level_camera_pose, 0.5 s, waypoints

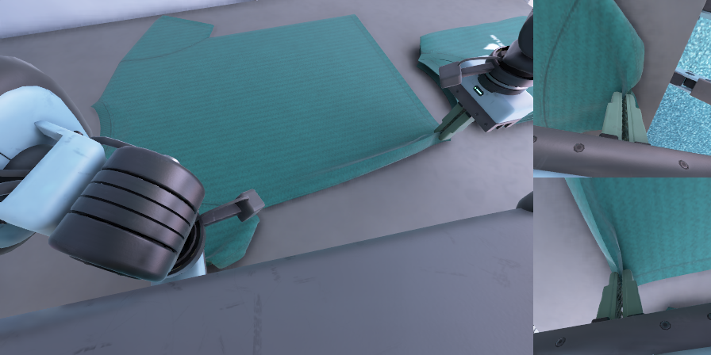R 344 366 286, 0 100 0, -26 0 97, 4. L -104 362 48, -8 100 -1, 25 1 -97, 4. Base. Head -12 63. Camera 1140, 0 89 45, 100 0 0
R586591321500600500474500597004 L474591262492600499525501403004 B500500500 E500500

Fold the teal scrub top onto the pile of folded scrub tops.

R586591321500600500474500597001 L475591261492600498525500403019
